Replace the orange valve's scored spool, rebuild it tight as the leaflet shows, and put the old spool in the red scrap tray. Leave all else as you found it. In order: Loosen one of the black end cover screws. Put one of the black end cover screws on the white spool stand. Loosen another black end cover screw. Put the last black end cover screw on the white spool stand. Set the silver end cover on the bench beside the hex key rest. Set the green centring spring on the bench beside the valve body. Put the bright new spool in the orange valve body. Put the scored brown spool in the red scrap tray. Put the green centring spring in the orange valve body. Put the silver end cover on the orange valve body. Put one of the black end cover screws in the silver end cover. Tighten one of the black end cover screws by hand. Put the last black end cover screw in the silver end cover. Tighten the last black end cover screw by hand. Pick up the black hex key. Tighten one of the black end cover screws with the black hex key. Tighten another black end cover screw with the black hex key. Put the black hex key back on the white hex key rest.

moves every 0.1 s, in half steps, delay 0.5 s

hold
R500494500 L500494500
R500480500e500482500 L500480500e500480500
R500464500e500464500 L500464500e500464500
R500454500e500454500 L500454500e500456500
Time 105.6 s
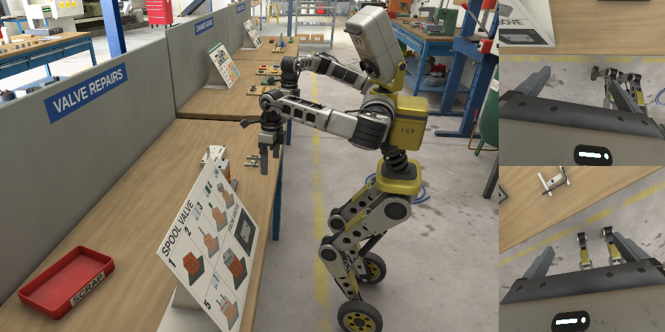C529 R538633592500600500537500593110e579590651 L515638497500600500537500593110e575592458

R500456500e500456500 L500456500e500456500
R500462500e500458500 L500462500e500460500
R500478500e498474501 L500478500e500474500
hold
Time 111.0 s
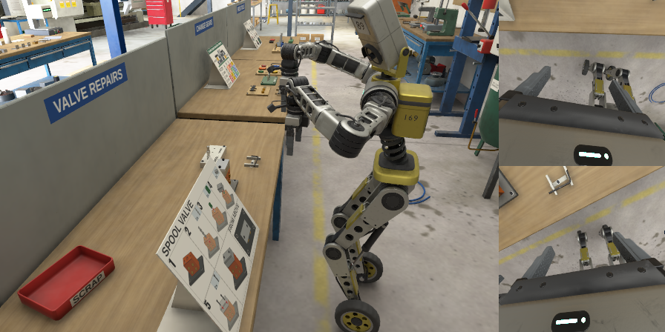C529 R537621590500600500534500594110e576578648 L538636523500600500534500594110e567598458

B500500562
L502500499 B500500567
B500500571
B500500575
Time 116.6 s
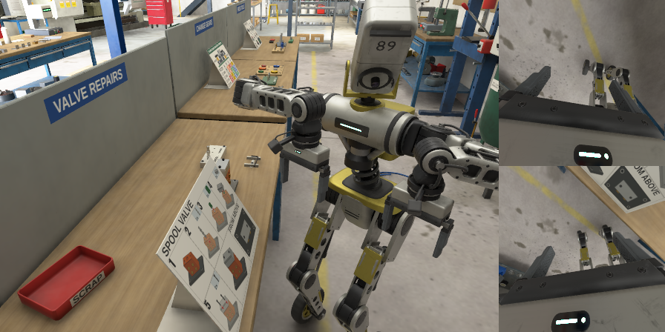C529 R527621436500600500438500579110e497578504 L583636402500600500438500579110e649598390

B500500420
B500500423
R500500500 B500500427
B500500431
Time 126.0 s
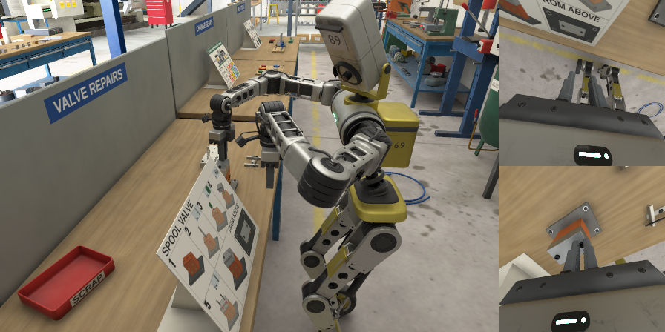C529 R473655541499600500544500590009e520596595 L513636464500600500510500600026e535592396

R500496500500470500500
R500498500500478500500
R500498500500488500500
R500500500
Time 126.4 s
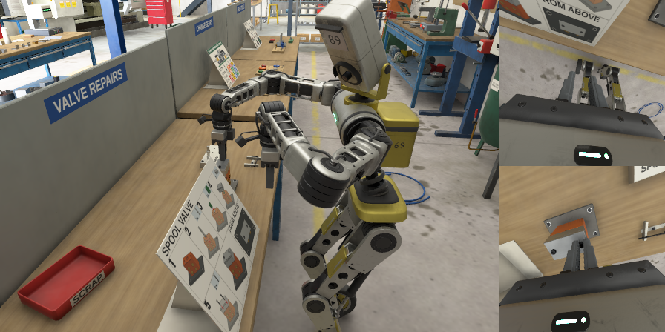C529 R473655541499600500516500599009e520597596 L513636464500600500510500600026e535592396

hold
hold
R500480500
R500456500
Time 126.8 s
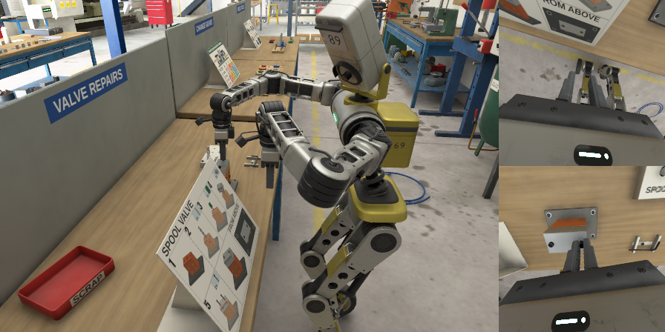C529 R473654541499600500495500600009e520597596 L513636464500600500510500600026e535592396

R500434500
R499424506
R492440526502506499500
R484470552502512499500
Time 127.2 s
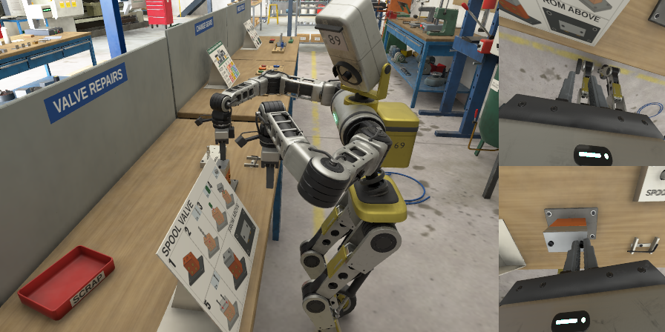C529 R473654541499600500495500600009e520597596 L513636464500600500510500600026e535592396

R477500578499518498500
R471520597500522500500e522504546
R468528610500526500500e522510546
R468528613500526500500
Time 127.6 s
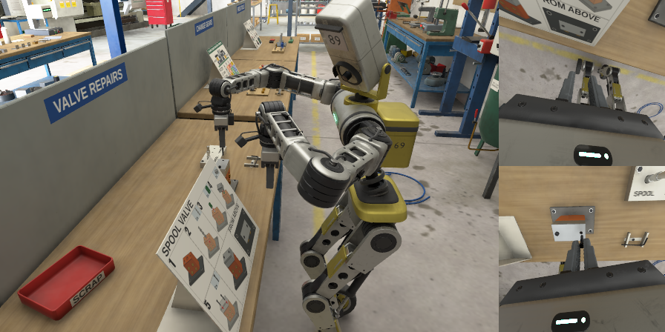C529 R472638543499600500496500600009e521590596 L513636464500600500510500600026e535592396

R468530613500526500500
R468530613501526502500
R467528611501526502500
R467528611501526502500
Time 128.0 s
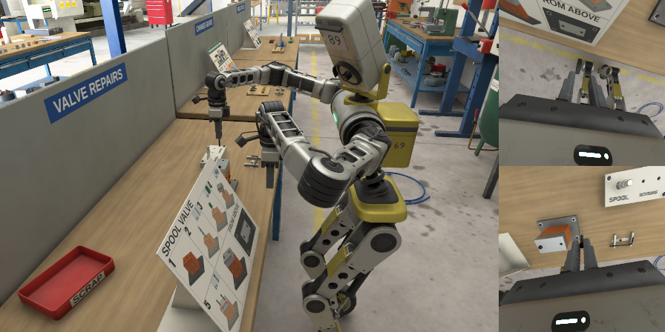C529 R466641563500600500512500599009e525591605 L513636464500600500510500600026e535592396

R471530597500522500500
R477532578500518500500
R485548549503512500500
R493562523503506500500
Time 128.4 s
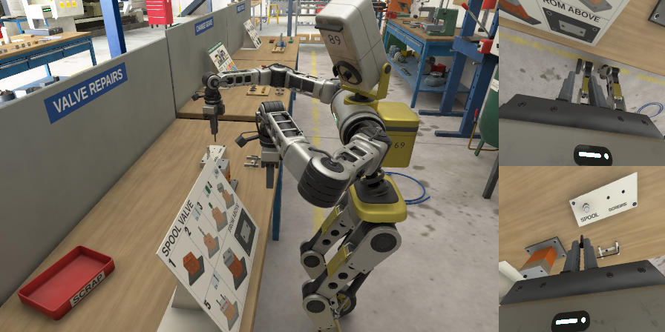C529 R460647587500600499531501595009e528595610 L513636464500600500510500600026e535592396

R498558507
R498540501
R499520498
hold
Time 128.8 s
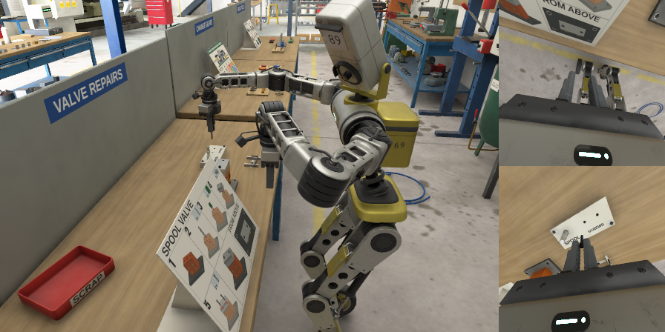C529 R455655605500600500544500590009e527599609 L513636464500600500510500600026e535592396

hold
hold
hold
R500504500498500501500
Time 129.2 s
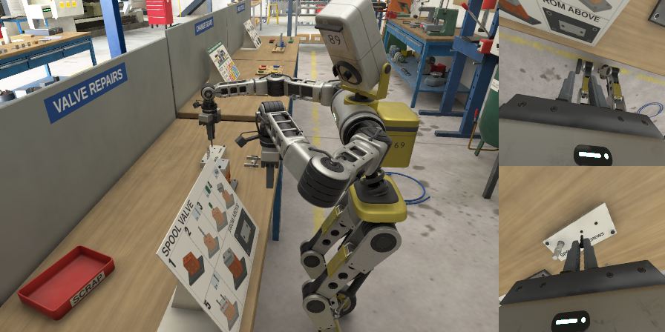C529 R455664606500600500545500589009e527604609 L513636464500600500510500600026e535592396

R502512499
R502520499
R500528500
R500538500
R500542500
R500534500
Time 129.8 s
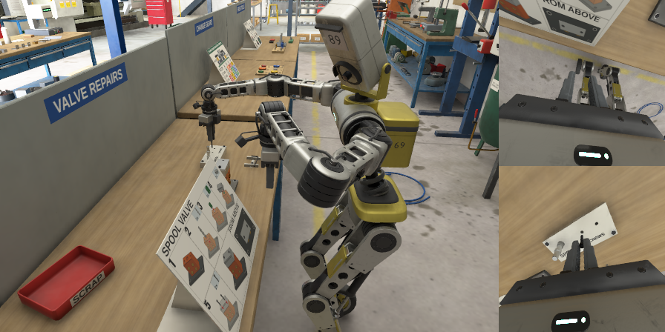C529 R455665605499600500545501589009e527604609 L513636464500600500510500600026e535592396

R500522500
hold
hold
hold
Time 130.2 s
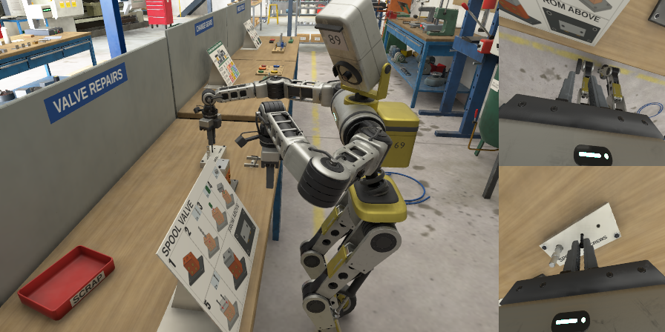C529 R455672605500600500545501589009e527608608 L513636464500600500510500600026e535592396

R500500500500500500510
hold
hold
hold
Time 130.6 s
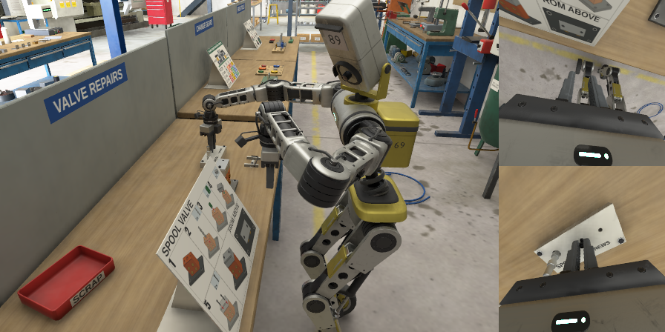C529 R455676605500600500545501589009e526609608 L513636464500600500510500600026e535592396

R500490500
R500470500
R501440494
R503412488
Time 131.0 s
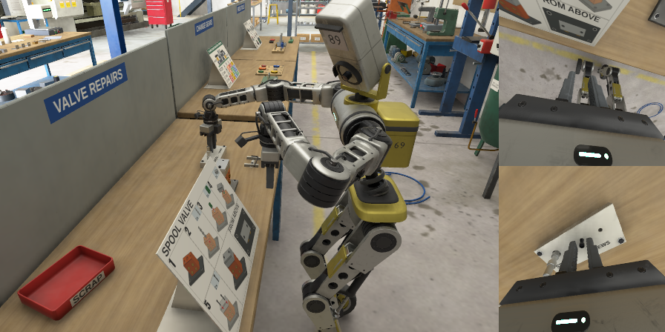C529 R455676605499600500545501589019e526609608 L513636464500600500510500600026e535592396

R507398472
R511398449
R516416422
R520440404e497462490
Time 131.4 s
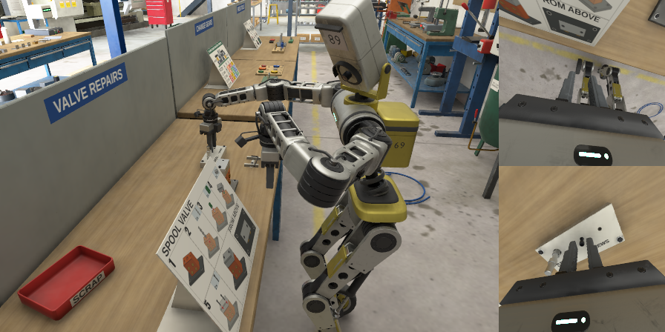C529 R455672605500600500545501589019e527606609 L513636464500600500510500600026e535592396

R523464392
R524482383
R526494382
R526498382
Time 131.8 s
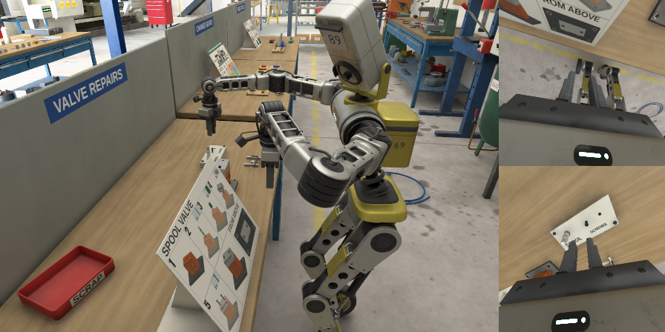C529 R457650597499600500545501589019e528596610 L513636464500600500510500600026e535592396

R525498381
R525498381
R524500383
R523500389
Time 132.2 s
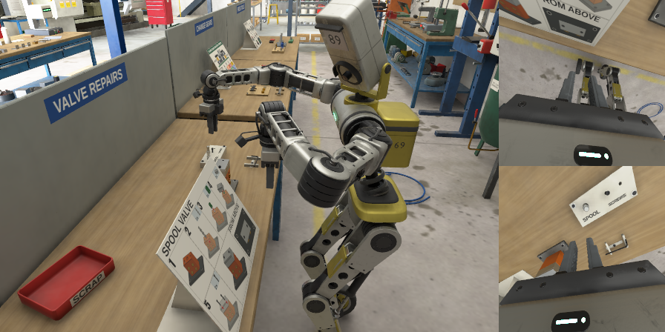C529 R461643573499600500545500589019e525592605 L513636464500600500510500600026e535592396

R520504401
R516516422
R510526450
R503532478
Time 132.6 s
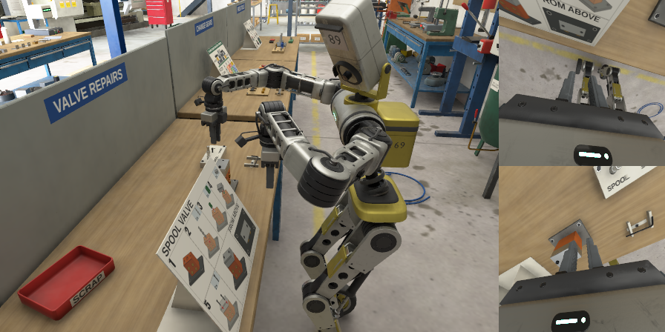C529 R466643547499600500545500589019e520591594 L513636464500600500510500600026e535592396

R501526494
hold
hold
R500500500
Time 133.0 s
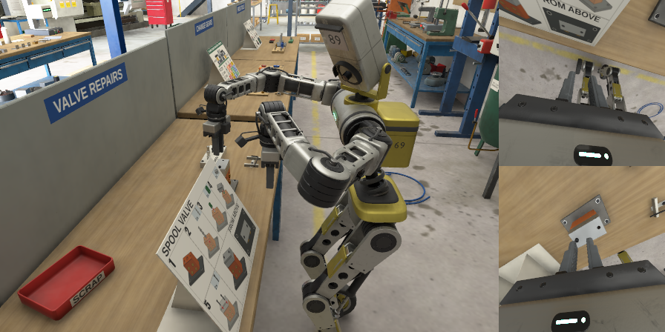C529 R470645528500600500545500589019e516593583 L513636464500600500510500600026e535592396

hold
R497508502
R494520505502502499500
R489528506502502499494
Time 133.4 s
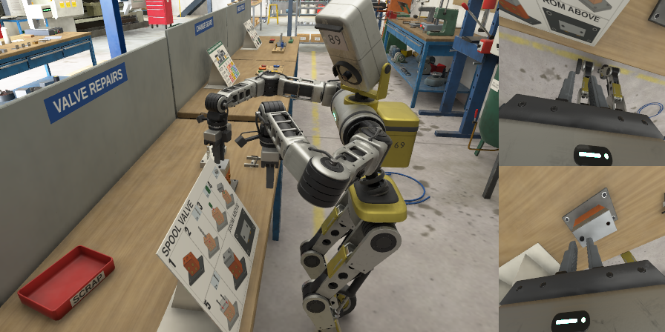C529 R470649526500600500545500589019e516594583 L513636464500600500510500600026e535592396

R488526504
R492518509
R495508514
R512502506e505494516
R536500490e505492516
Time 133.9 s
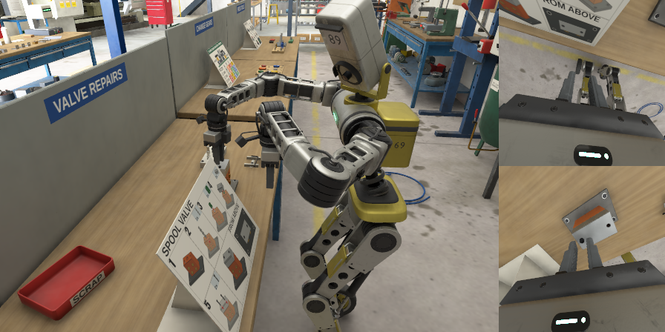C529 R470652527500600500546500589018e515596582 L513636464500600500510500600026e535592396

R544500479e501490502
R529502473e498498484
R490500487
R460500508
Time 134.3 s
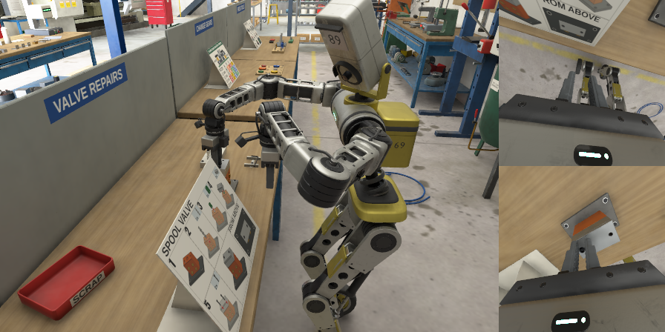C529 R468655528500600500546500589014e516597583 L513636464500600500510500600026e535592396

R455500524
R478500524
R513500513
R541498491
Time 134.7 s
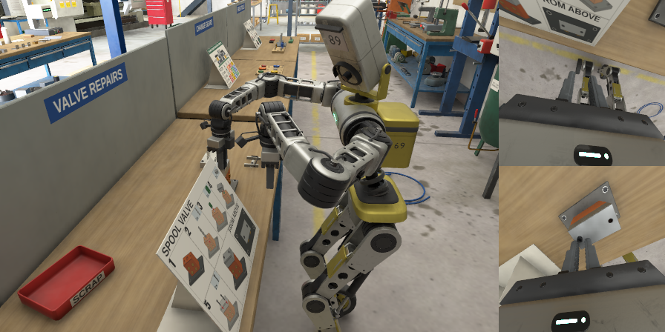C529 R473655524500600500546500589013e515596581 L513636464500600500510500600026e535592396

R546498475
R536500468
R490500487
R459502509
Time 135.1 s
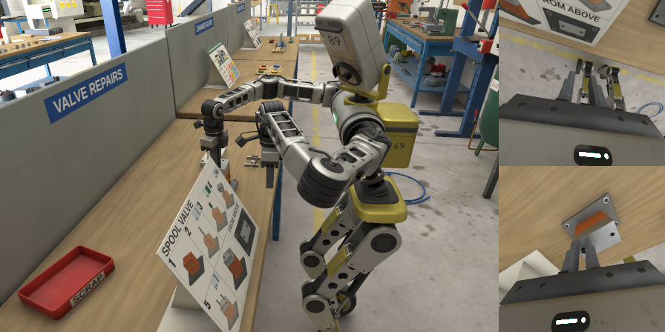C529 R467655528501600501546499589013e515597581 L513636464500600500510500600026e535592396

R454500522
R480500523
R514500512
R542500493
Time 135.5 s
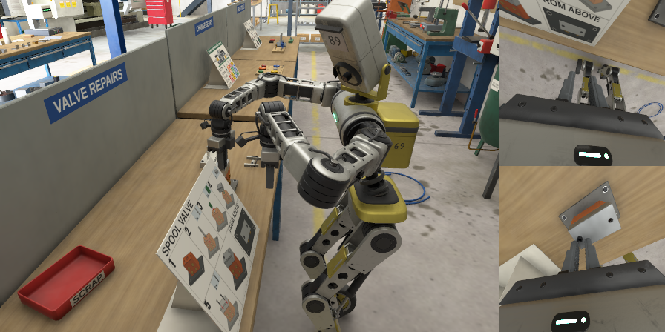C529 R473655524499600500546500589013e515596581 L513636464500600500510500600026e535592396

R545500476
R528500474
R489500488
R459502509
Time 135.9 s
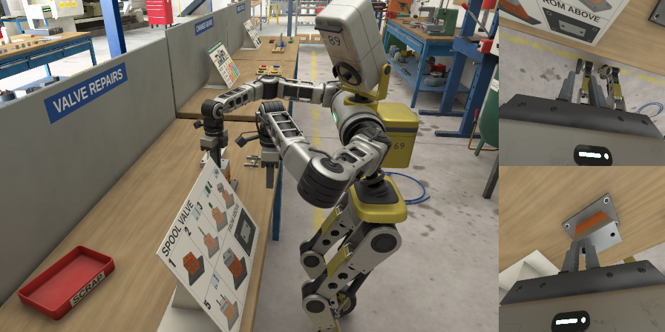C529 R468655528500600500546499589013e516597583 L513636464500600500510500600026e535592396

R454500522
R480500523
R514500512
R541498494
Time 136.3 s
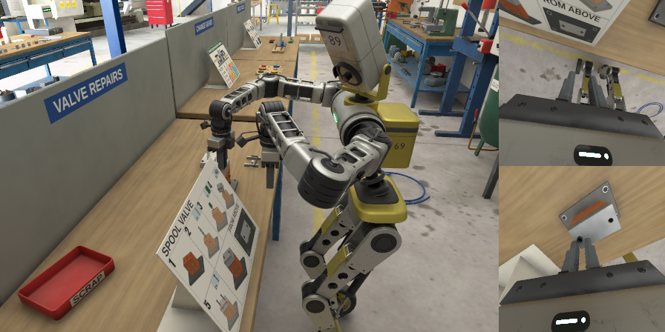C529 R473655524500600500546500589013e515597582 L513636464500600500510500600026e535592396

R545498476
R531500471
R489500488
R459502509
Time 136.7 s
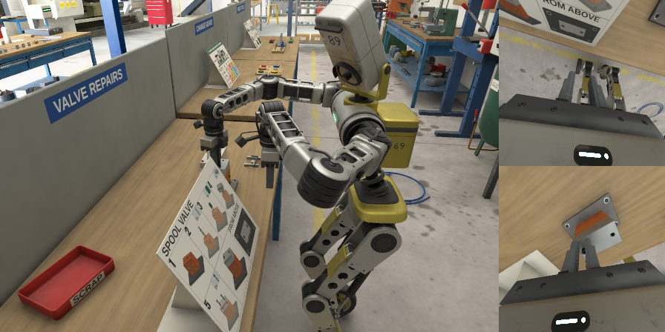C529 R468656528500600500546499589013e516597583 L513636464500600500510500600026e535592396

R454500522
R480500523
R514500512
R541498494
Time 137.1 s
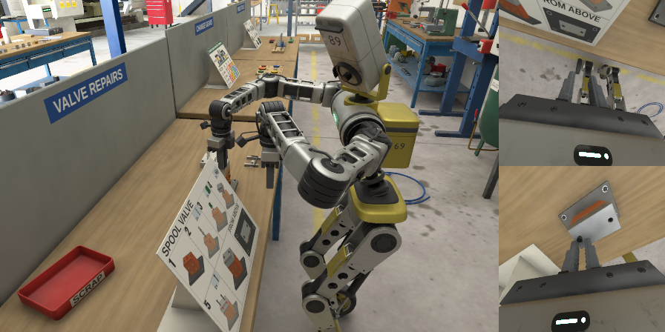C529 R473655524500600500546500589013e515597581 L513636464500600500510500600026e535592396

R541500478
R517500479
R484500489
R458502507
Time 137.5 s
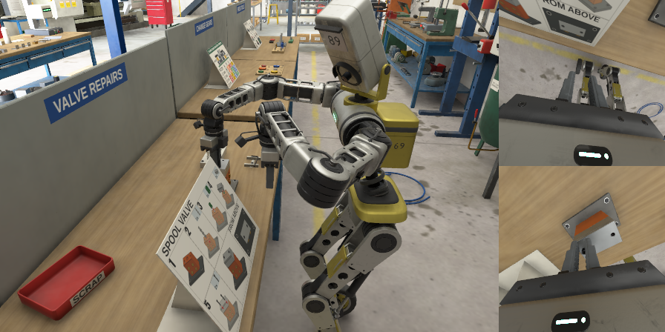C529 R468655528500600500546500589013e516597583 L513636464500600500510500600026e535592396

R464500515
R493500508
R513500500
R514500499
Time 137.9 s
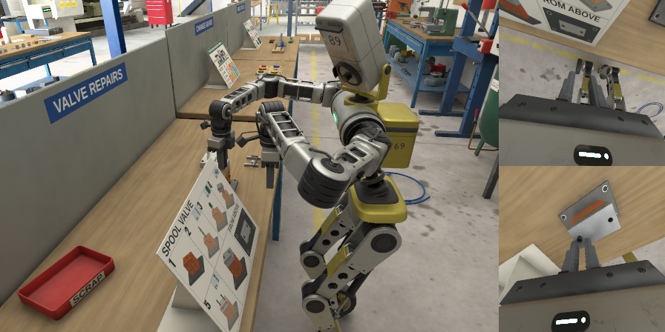C529 R473655524500600500546500589013e515597582 L513636464500600500510500600026e535592396

R508500497
hold
hold
R500500500500500500487
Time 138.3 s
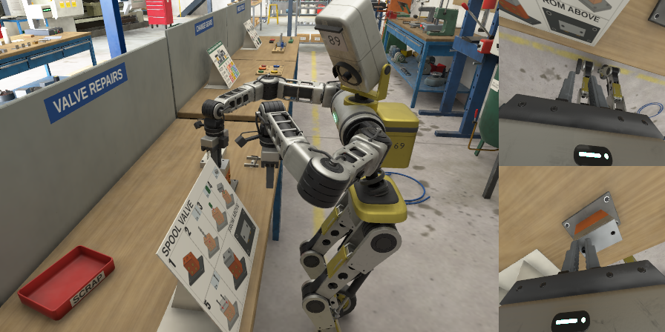C529 R469655527500600500546499589013e515597582 L513636464500600500510500600026e535592396

hold
hold
hold
R500500500500498500500
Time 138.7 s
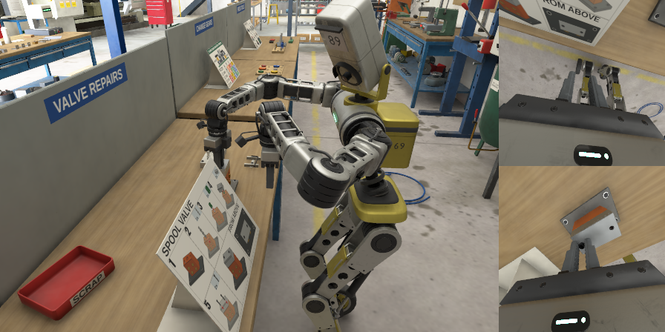C529 R470655526500600500546500589013e515597582 L513636464500600500510500600026e535592396

R500500500500484500500
R500498500500468500500
R501498502500462500500
R501496502500460500500
R500496500500460500500
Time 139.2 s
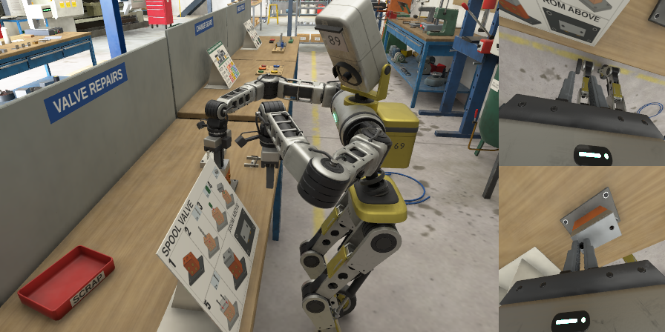C529 R470655526500600500546500589009e515597582 L513636464500600500510500600026e535592396

R500496500500462500500
R500496500500468500500
R500498500500478500500
R500500500500488500500
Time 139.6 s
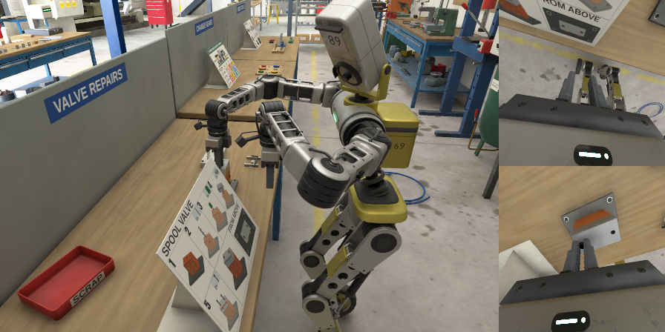C529 R470655526500600500524500597009e516597582 L513636464500600500510500600026e535592396

hold
hold
R500476500
R500452500
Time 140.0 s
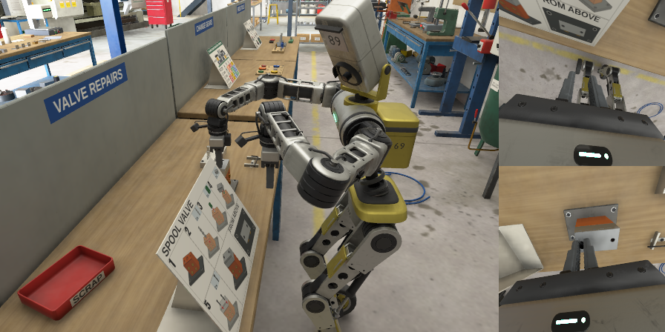C529 R470654526500600500498500600009e516597583 L513636464500600500510500600026e535592396

R500428503e504460499
R499422508500502500500e507456502
R494442535499506498500e509466518 L500500500
R490476566500512497500e514486542
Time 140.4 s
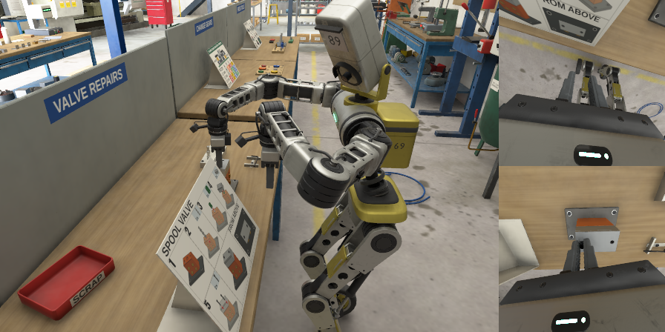C529 R470654526500600500495500600009e516597583 L513636464500600500510500600026e535592396

R484502598500516500500e516506563
R480516616500518500500e524512575
R479524624500520500500
R479524624502522499500
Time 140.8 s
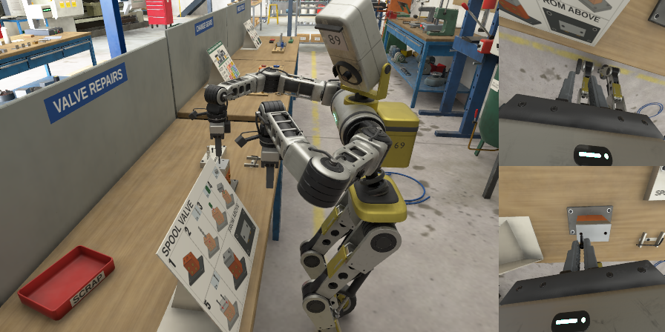C529 R470639528499600500496500600009e517588584 L513636464500600500510500600026e535592396

R479524624502522499500
R479522624500522500500
R477522625501522502500
R479524624501520502500
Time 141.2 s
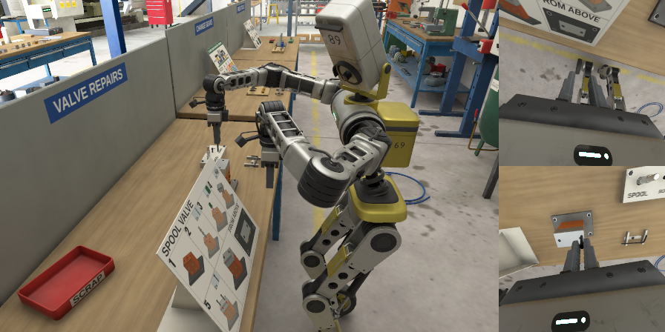C529 R467640550500600500508500600009e522590599 L513636464500600500510500600026e535592396

R479524624501520502500
R479522624500520500500
R482522612502520499500
R485526592503516500500
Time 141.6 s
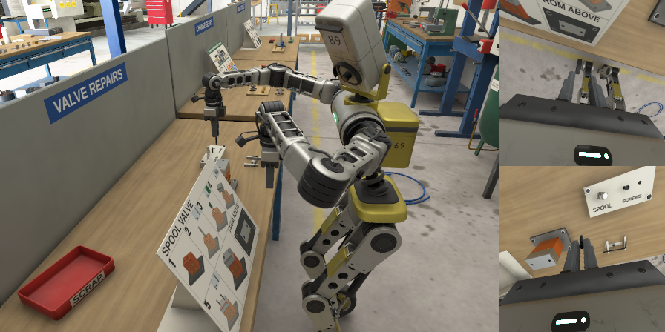C529 R463645577500600500525500597009e528594610 L513636464500600500510500600026e535592396

R489544561501510502500
R493560533501506502500
R497558512
R498544501
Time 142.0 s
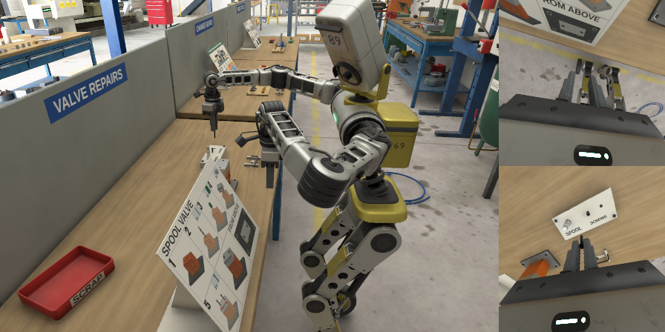C529 R459650604500600499539501592009e530597613 L513636464500600500510500600026e535592396

R499524498500500500500
hold
hold
hold
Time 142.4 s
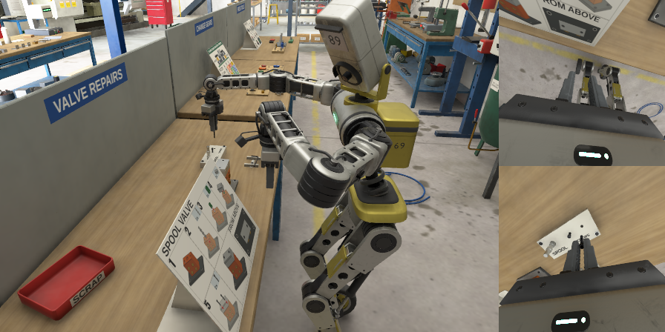C529 R457660615500600500546500589009e529603612 L513636464500600500510500600026e535592396

hold
R499504498
R497512500499498498500
R499520498
